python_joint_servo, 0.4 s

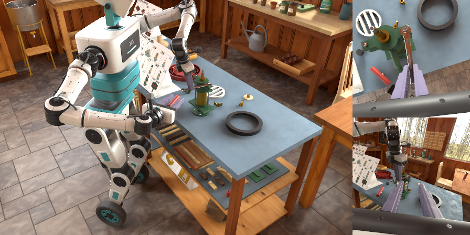R joints 66 81 -77 99 -10 62 -97, 442 -218 339, 16 98 -14, 99 -16 1, 40. L joints 109 19 -107 110 -87 86 128, 420 91 221, 18 20 -96, 65 -76 -4, 12. Torso joints 385. Base. Camera 784 -1252 1037, -26 77 -59, 95 31 -1
right.servo_j([1.155, 1.411, -1.337, 1.727, -0.166, 1.077, -1.686])
right.gripper.move(0.040)
left.servo_j([1.911, 0.339, -1.864, 1.913, -1.515, 1.501, 2.228])
left.gripper.move(0.012)
torso.move(0.385)
base.move(0.000, 0.000, 0.000)

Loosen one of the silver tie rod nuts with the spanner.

right.servo_j([1.155, 1.405, -1.338, 1.716, -0.166, 1.082, -1.686])
left.servo_j([1.897, 0.284, -1.860, 1.812, -1.513, 1.504, 2.322])
left.gripper.move(0.000)
base.move(0.000, 0.000, -0.001)
